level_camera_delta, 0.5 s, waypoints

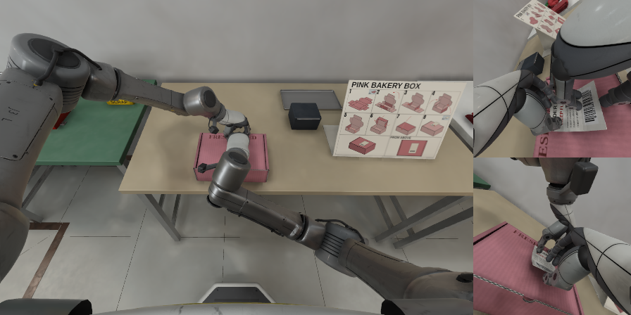R 0 559 458, 7 93 37, 12 -37 92, 23, tips 15 31 135, 25 70 135, 7 71 135, -11 44 72. L 2 578 538, 1 100 3, -92 2 -40, 28, tips 15 -28 134, 26 -72 135, 6 -72 135, -11 -43 72. Base. Head 0 52. Camera 679, 0 79 61, 100 0 0

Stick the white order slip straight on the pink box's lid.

R500505419516489499499t500500500i500500500m500500500r500500500 L501505498500500499497t500497501i500500500m501500500r500500500 B500500500
